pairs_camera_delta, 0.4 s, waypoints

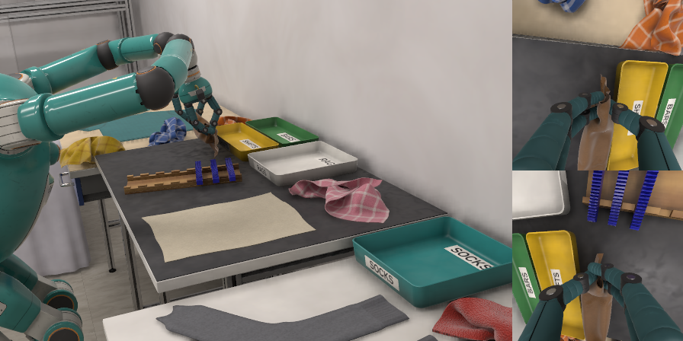R -130 -112 1737, 29 89 36, -89 39 -23, 0, tips 0 -9 145, 12 -5 144, -12 5 148. L -191 -158 1924, 29 88 38, 89 -40 24, 0, tips 0 16 144, 12 1 146, -12 0 144. Base. Camera 498, -8 -95 -30

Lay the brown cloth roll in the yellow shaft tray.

R: position x=+75 y=-14 z=+26 rotation rx=+2.9 ry=-0.8 rz=-8.0 thumb thumb_x=+0 thumb_y=+21 thumb_z=-12 index index_x=+0 index_y=-12 index_z=-8 middle middle_x=+0 middle_y=-23 middle_z=-12 | L: position x=+61 y=-11 z=+21 rotation rx=+2.2 ry=-0.1 rz=-7.4 thumb thumb_x=+0 thumb_y=-20 thumb_z=-10 index index_x=+0 index_y=+15 index_z=-9 middle middle_x=+0 middle_y=+12 middle_z=-7
